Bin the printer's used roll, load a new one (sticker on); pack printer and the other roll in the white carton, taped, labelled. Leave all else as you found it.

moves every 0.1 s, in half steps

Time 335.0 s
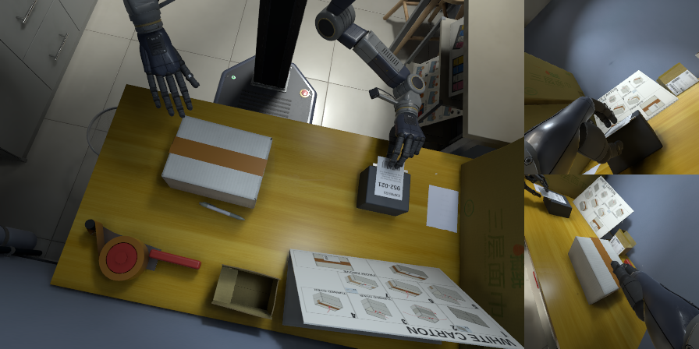C573 R457678365502600495536495407030t557604574i527644596m504654602r482644597l460623585e397619453 L604704325480554418513584553032t515476625i523430625m506429625r490460566l478461560e566690432

L497500484
L500498496
Rt499500500
Lt500495500i500504500m500504500
Lt500494500m500505500
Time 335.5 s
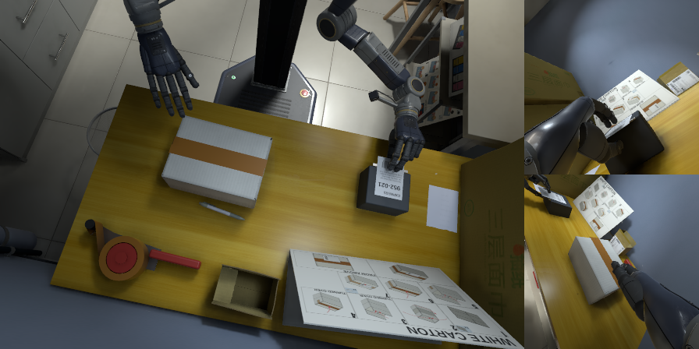C573 R457678365502600495536495407029t555604574i527644596m504654602r482644597l460623585e397619453 L604704323480554418513584553028t515474625i523432625m506431625r490460566l478461560e567690431

Li500505500m500505500
Lt500495500i500505500m500505500
Lt500496500i500505500m500505500
Lt500496500i500505500m500505500
Lt500495500i500505500m500505500
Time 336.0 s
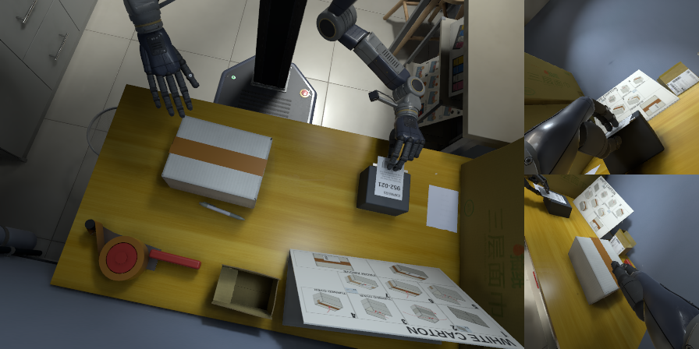C573 R457678365502600495536495407030t555604574i527644596m504654602r482644597l460623585e397619453 L604704323480554418513584553013t515467625i523439625m506439625r490460566l478461560e567690431

Lt500495500i500505500m500505500
Lt500495500i500505500m500505500
Lt500495500i500505500m500505500
Li500500499m500500499
Lt500494498i499503499m500504498r500500499l500500499
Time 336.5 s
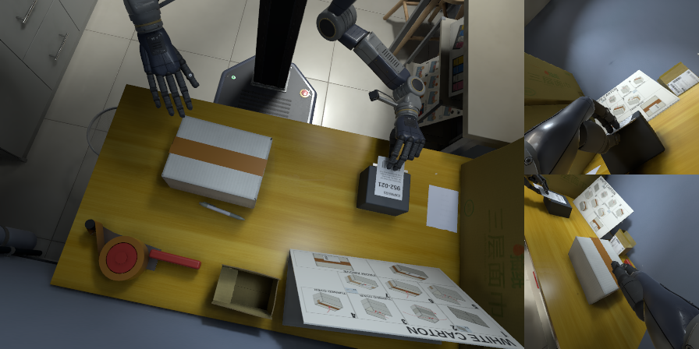C573 R457678365502600495536495407030t555604574i527644596m504654602r482644597l460623585e397619453 L604704324480554418513584552004t515462625i524442626m506442626r490460566l478461560e567690431

Lt500493497i499504498m500504497r500500497l501500497
L500502500i499507498m500506498
Lr500500497
Lt500497499m499506498r500499498l500499498
hold
Lr500499499
Lt501496499
L502504504
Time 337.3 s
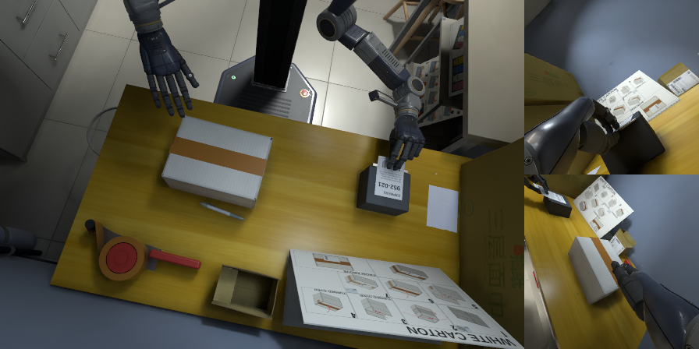C573 R457679365502600495536495407030t555604574i527644596m504654602r482644597l460623585e397619453 L604704323480554418513584552001t515459623i524444625m506443625r490459562l479460556e567690431

L505500518
L510492534
L512476543i499506498m500506497r500500499l500500499
L510460539t501494498m500504498
L510442534t501493498r500499498l500500498
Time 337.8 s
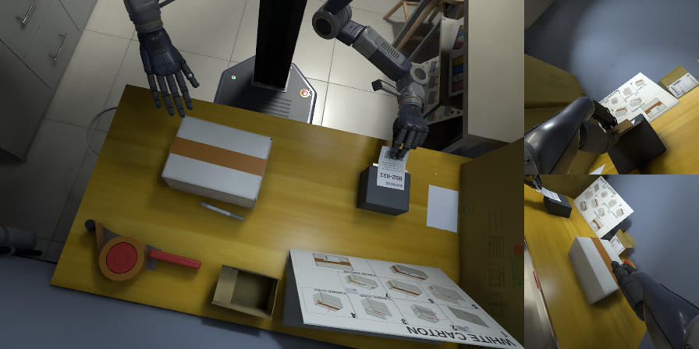C573 R457678365502600495536495407030t555604574i527644596m504654602r482644597l460623585e397619453 L605699331481554418513584553000t516459623i523447625m506447624r490459561l478460555e563689433

L510428528t501492497i499504499m500503499
L507420520t501491497r499499498
L503416514t501490496i499506498m500504498l500499499
L496416506t501489496i499507497m500505498r500500498l500499498
L486424503500504500500t501488495m500506497r500499498
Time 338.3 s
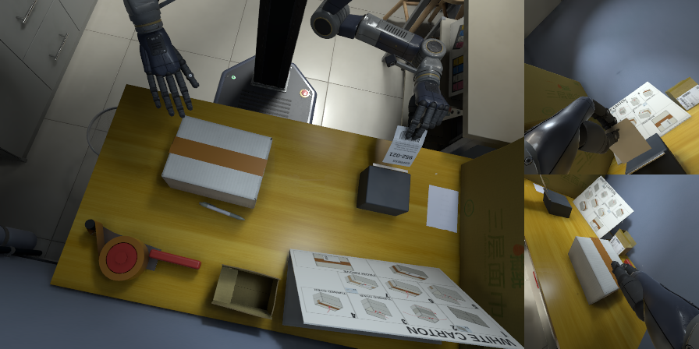C573 R457678365502600495536495407030t555604574i527644596m504654602r482644597l460623585e397619453 L606678336481554418513584553000t516458623i524447625m506446624r490458559l478459553e563689433

L470440502500512500500t501487495i498507497m499506497r500499498
L452454501500522500500
L434470498498530500500r500500499l500499499
L420484498498534502500
L414492499500536502500
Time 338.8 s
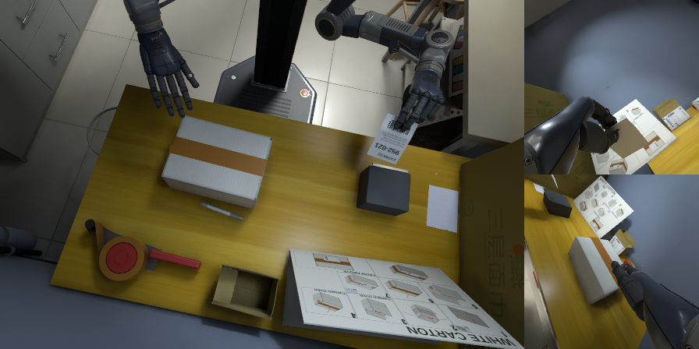C573 R457678365502600495536495407030t555604574i527644596m504654602r482644597l460623585e397619453 L590667335463554425524584549000t515458623i523447625m506447624r490457557l478458551e566690432

L414496499500536500500
L414496499500534500500
L414496499500534500500
L414496499500536500500
L414498499498536500500
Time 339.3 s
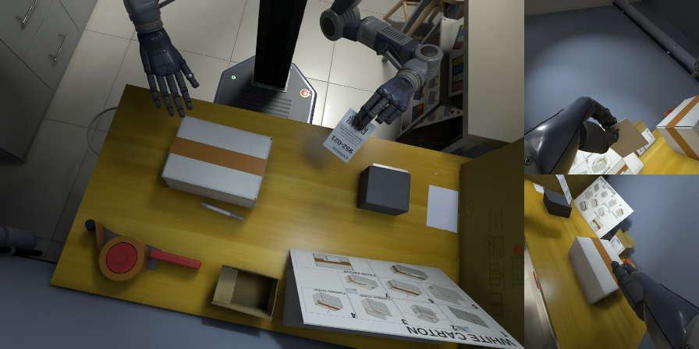C573 R457678365502600495536495407030t555604574i527644596m504654602r482644597l460623585e397619453 L565666335441555441539584538000t515458623i523447625m506447624r490457556l478458551e571690431

L414498499498534500500
L414496497500534500500
L414496497500534502500
L414496499500534502500e540498466
L412496499500534500500
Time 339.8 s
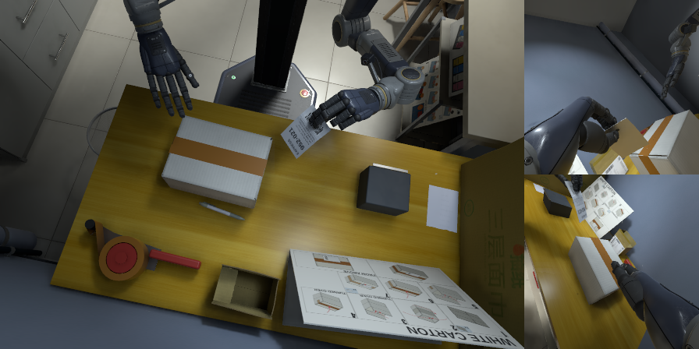C573 R457678365502600495536495407030t555604574i527644596m504654602r482644597l460623585e397619453 L542665334426554461548584525000t515458623i523447625m506447624r490457556l478458551e579690424

L414496497500534500500
L412496497500534502500
L412496497500534500500
L412496497498534500500
L412496497498534502500
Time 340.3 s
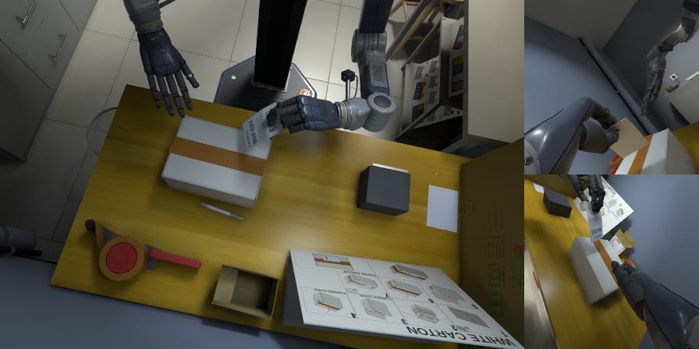C573 R457679365502600495536495407030t555604574i527644596m504654602r482644597l460623585e397619453 L517664334417555488555583508000t515458623i523447625m506447624r490457556l478458551e589687405

L410496495500534502500
L410494495500534500500
L410494497500532500500
L416496499500530500500
L450496501498518502500e475468449
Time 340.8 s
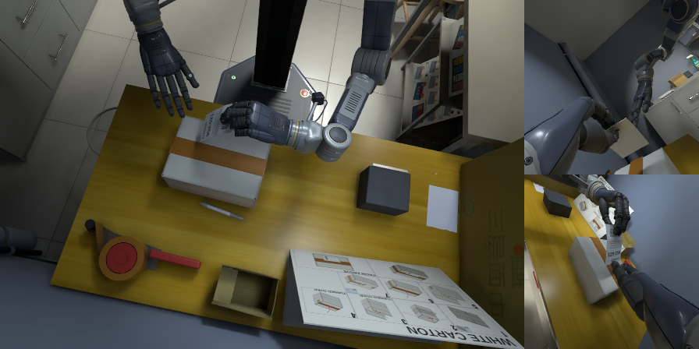C573 R457679365502600495536495407030t555604574i527644596m504654602r482644597l460623585e397619453 L491664333418555516554584490000t515458623i523447625m506447624r490457556l478458551e583676381

L486496501498506502500
hold
hold
L504500502500498500500
hold
